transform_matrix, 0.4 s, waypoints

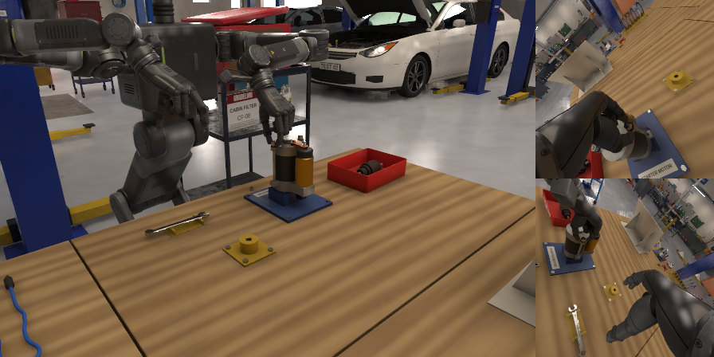R 402 -246 1082, 0 0 -100, 86 50 0, 92, tips 15 -7 124, 24 100 125, 6 100 125, -10 40 66, -22 39 59. L 456 2 995, 2 -1 -100, -99 15 -2, 11, tips 15 -29 124, 15 -65 126, 7 -43 73, -10 -40 64, -21 -39 58. Base. Camera 1147 -740 1312, -64 66 -39, 72 69 -2
right matrix: -0.502 0.865 0.001 0.402 0.865 0.502 0.001 -0.246 0.001 0.001 -1.000 1.082; gripper: 0.092; thumb: 0.015 -0.007 0.124; index: 0.024 0.100 0.125; middle: 0.006 0.100 0.125; ring: -0.010 0.040 0.066; little: -0.022 0.039 0.059
left matrix: -0.150 -0.989 0.016 0.456 -0.989 0.150 -0.008 0.002 0.006 -0.017 -1.000 0.995; gripper: 0.011; thumb: 0.015 -0.029 0.124; index: 0.015 -0.065 0.126; middle: 0.007 -0.043 0.073; ring: -0.010 -0.040 0.064; little: -0.021 -0.039 0.058
base: 0.000 0.000 0.000

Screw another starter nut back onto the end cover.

right matrix: -0.502 0.865 0.001 0.403 0.865 0.502 0.002 -0.246 0.001 0.002 -1.000 1.082; ring: -0.010 0.040 0.065; little: -0.021 0.039 0.060
left matrix: 0.699 -0.715 0.014 0.457 -0.715 -0.699 0.014 0.001 0.000 -0.020 -1.000 0.994; thumb: 0.015 -0.028 0.124; index: 0.015 -0.065 0.125; middle: 0.007 -0.043 0.074; ring: -0.010 -0.040 0.065; little: -0.021 -0.039 0.059
